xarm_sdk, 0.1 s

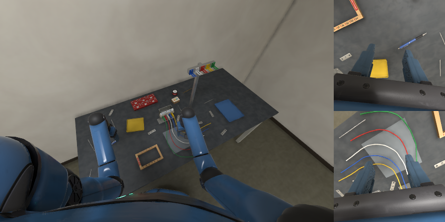R 511 -47 212, 0 0 -100, -27 96 0, 60. L 399 398 235, 0 0 -100, -3 100 0, 54. Base. Camera 104 10 988, 59 8 -80, 13 -99 0
right.set_servo_cartesian([510.9, -47.1, 212.2, -179.9, -0.1, -164.4])
right.set_gripper_position(543)
left.set_servo_cartesian([399.1, 397.6, 234.9, -179.8, -0.1, -178.0])
left.set_gripper_position(491)
base.move(0.0, 0.0, 0.0)

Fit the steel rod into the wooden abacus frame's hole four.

right.set_servo_cartesian([496.0, -33.6, 202.9, -179.9, -0.1, -155.1])
right.set_gripper_position(364)
left.set_servo_cartesian([373.9, 411.4, 224.3, -179.8, -0.1, -177.1])
left.set_gripper_position(276)
base.move(-0.1, 0.0, 0.0)
